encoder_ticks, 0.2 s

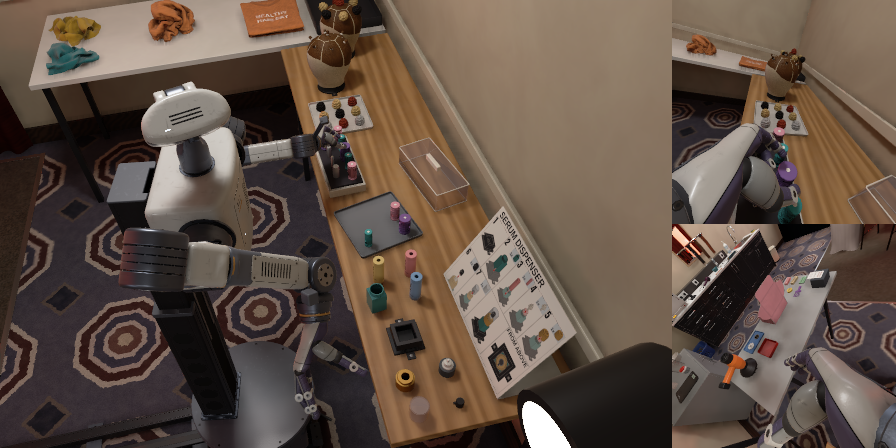R joints 2 144 -9 140 -94 81 49, 344 -496 433, 61 -61 -51, -79 -46 -41, 96, tips 15 -12 123, 21 106 124, 4 106 125, -13 107 122, -28 104 102. L joints -31 33 23 120 -15 -69 133, 377 583 148, 74 25 -63, 32 -95 0, 26, tips 15 -18 124, 15 -75 126, 6 -43 74, -10 -40 66, -21 -39 59. Torso joints 790. Base. Camera 375 -999 1439, -1 68 -74, 100 -3 -5
2068,3685,1946,3637,982,2970,2605,96,15,-12,123,21,106,124,4,106,125,-13,107,122,-28,104,102,1690,2418,2315,3418,1874,1259,3563,26,15,-18,124,15,-75,126,6,-43,74,-10,-40,66,-21,-39,59,790,0,0,2048

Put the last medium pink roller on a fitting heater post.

2070,3685,1946,3636,983,2970,2603,96,15,-12,123,21,106,124,4,106,125,-13,107,122,-28,104,102,1727,2424,2238,3441,1856,1258,3545,26,15,-18,124,15,-75,125,6,-43,73,-10,-40,66,-21,-39,59,789,0,0,2048
